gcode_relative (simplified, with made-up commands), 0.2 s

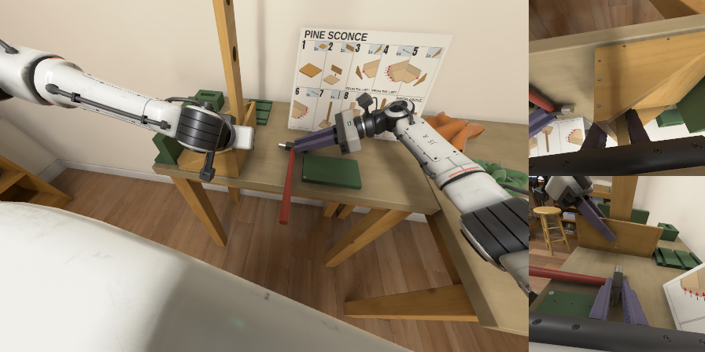R 576 68 29, -16 85 -50, 98 19 0, 21. L 509 234 56, 71 13 -69, -17 98 0, 29. Base. Head 20 52. Camera 140 25 413, 58 21 -79, 34 -94 0

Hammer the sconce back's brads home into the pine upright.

T1 G91 G1 X-0.1 Y0.7 Z-6.5 A0.0 B-0.5 C0.1 S35.6
T2 G91 G1 X0.0 Y0.0 Z0.0 A0.0 B0.0 C0.0 S0.2
